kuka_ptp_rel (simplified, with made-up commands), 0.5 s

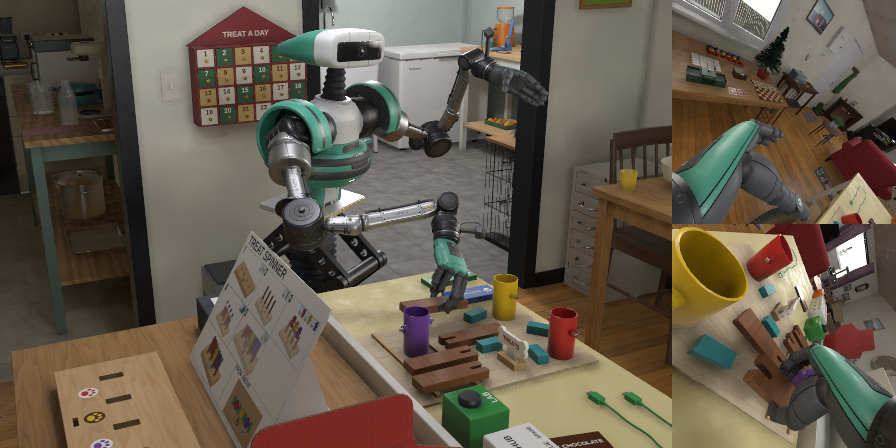R joints 51 45 -47 96 16 -105 55, 524 -341 872, -26 -34 -90, 80 -60 0, 39, tips 15 16 124, 24 70 125, 6 70 125, -10 40 59, -21 41 53. L joints 36 58 17 127 67 -82 98, 480 306 1237, 54 -75 -37, -77 -62 13, 96, tips 15 12 123, 21 -106 124, 4 -106 125, -13 -107 122, -28 -104 102. Torso joints 238. Base. Camera 1134 -1795 1592, -49 81 -32, 86 51 -1

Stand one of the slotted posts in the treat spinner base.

R: PTP_REL {A1 -2.80, A2 8.39, A3 11.75, A4 8.34, A5 1.25, A6 -0.97, A7 9.74}
R: GRIP(23.6)
R: SET_thumb({thumb_x 0.0, thumb_y 2.1, thumb_z -0.5})
R: SET_index({index_x 0.0, index_y -1.0, index_z -0.5})
R: SET_middle({middle_x 0.2, middle_y -0.9, middle_z -0.4})
R: SET_ring({ring_x -0.4, ring_y 0.8, ring_z -1.0})
R: SET_little({little_x -0.3, little_y 0.9, little_z -1.0})
